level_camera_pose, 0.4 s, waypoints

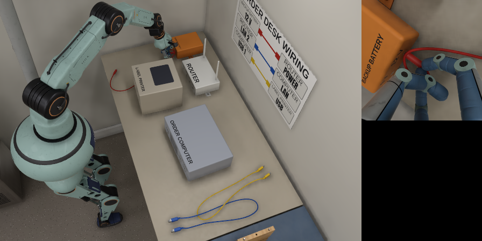R -51 1281 1297, 30 95 12, -87 33 -37, 14, tips 0 28 101, 9 4 135, -8 3 135. Base. Camera 1308, 1 83 56, 100 -1 0
R487820574530595512413533463014t500500500i500500500m500500500 B500500500

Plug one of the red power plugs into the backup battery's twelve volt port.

R489820575536592514416538463000i489496493m511496493
